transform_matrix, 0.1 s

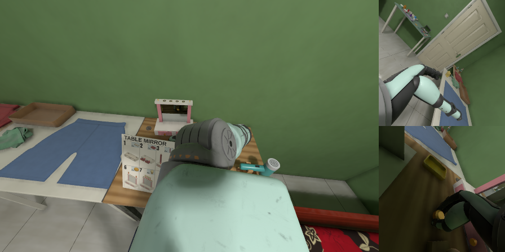R 189 -569 14, 0 0 -100, 91 -42 0, 20, tips 13 23 104, 17 55 105, 3 55 106. L 406 108 363, 48 -88 1, -84 -46 29, 81, tips 13 10 103, 18 -89 104, 3 -89 105. Base. Head -80 45. Camera 29 -82 720, 9 -70 -71, -98 -17 5
right matrix: 0.420 0.908 -0.004 0.189 0.908 -0.420 0.001 -0.569 0.000 -0.004 -1.000 0.014; gripper: 0.020; thumb: 0.013 0.023 0.104; index: 0.017 0.055 0.105; middle: 0.003 0.055 0.106
left matrix: 0.251 -0.839 0.483 0.406 0.151 -0.458 -0.876 0.108 0.956 0.292 0.012 0.363; gripper: 0.081; thumb: 0.013 0.010 0.103; index: 0.018 -0.089 0.104; middle: 0.003 -0.089 0.105
base: 0.000 0.000 0.000
head: -1.396 0.777

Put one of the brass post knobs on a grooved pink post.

right matrix: 0.420 0.908 -0.004 0.189 0.908 -0.420 0.002 -0.569 0.000 -0.004 -1.000 0.020; gripper: 0.005; thumb: 0.014 0.038 0.100; index: 0.017 0.047 0.102; middle: 0.003 0.049 0.104
left matrix: 0.250 -0.839 0.483 0.406 0.151 -0.458 -0.876 0.108 0.956 0.292 0.012 0.363
head: -1.395 0.777
